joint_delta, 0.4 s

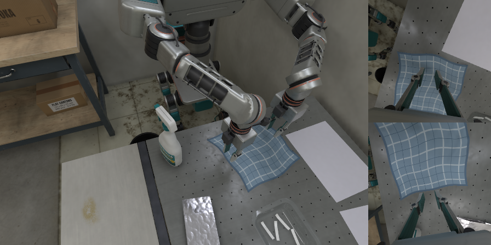R joints 100 4 -107 39 -105 97 -99, 739 -124 824, 0 0 -100, 98 22 0, 32. L joints 87 7 -74 55 112 -117 7, 696 85 824, 0 0 -100, 97 23 0, 32. Torso joints 217. Camera 1036 -391 1542, -55 17 -82, 30 95 -1

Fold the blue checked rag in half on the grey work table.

R459419496365504498458500 L472533504518472524465500
